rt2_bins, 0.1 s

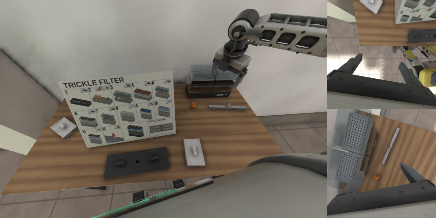R 438 -388 211, 8 -24 -97, -95 -32 0, 104. L 260 391 301, 0 0 -100, -40 -91 0, 104. Base. Head -15 52. Camera 112 -19 512, 60 -16 -79, -26 -97 0

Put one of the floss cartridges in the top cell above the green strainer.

0 118 138 121 134 131 141 13 128 128 128 128 128 128 13 128 128 128 128 128
